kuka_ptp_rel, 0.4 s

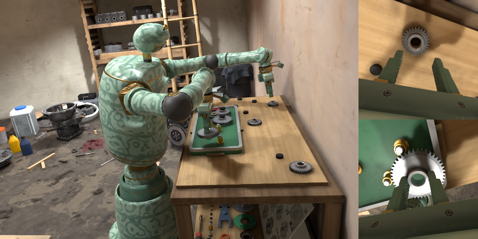R joints 115 53 -91 136 -116 111 -128, 379 -192 110, -1 0 -100, -10 -100 0, 33. L joints 102 31 -80 56 114 -108 64, 691 290 88, 14 1 -99, 9 -100 0, 51. Torso joints 214. Base. Camera 470 -1356 617, -16 92 -36, 99 13 -11

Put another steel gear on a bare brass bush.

R: PTP_REL {A1 -0.02, A2 0.04, A3 -0.02, A4 -0.02, A5 -0.01, A6 -0.02, A7 -0.05}
R: GRIP(23.0)
L: PTP_REL {A1 -1.61, A2 -2.39, A3 0.68, A4 -6.31, A5 -3.02, A6 3.06, A7 -4.79}
